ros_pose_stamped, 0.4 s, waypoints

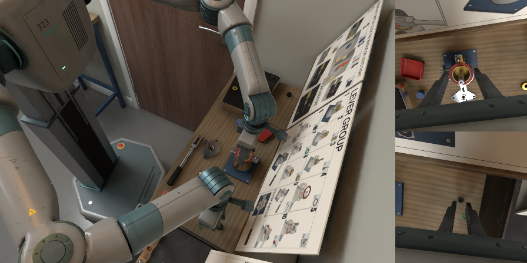R 662 -267 70, 12 -3 -99, -20 -98 0, 24. L 695 -19 102, 0 0 -100, -20 -98 0, 69. Base. Camera 661 -497 903, -16 54 -83, 96 29 0
right_pose: {position: {x: 0.6625, y: -0.2673, z: 0.0703}, orientation: {x: 0.993, y: -0.102, z: 0.059, w: 0.007}}
right_gripper: {position: 0.0243}
left_pose: {position: {x: 0.6951, y: -0.0185, z: 0.1016}, orientation: {x: -0.995, y: 0.101, z: 0.001, w: 0.002}}
left_gripper: {position: 0.0689}
base: {forward: 0.0000, left: 0.0000, turn_left: 0.000}

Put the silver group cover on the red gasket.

right_pose: {position: {x: 0.6624, y: -0.2673, z: 0.0705}, orientation: {x: 0.993, y: -0.102, z: 0.059, w: 0.007}}
left_pose: {position: {x: 0.6569, y: -0.0084, z: 0.1516}, orientation: {x: -0.994, y: 0.105, z: 0.000, w: 0.003}}
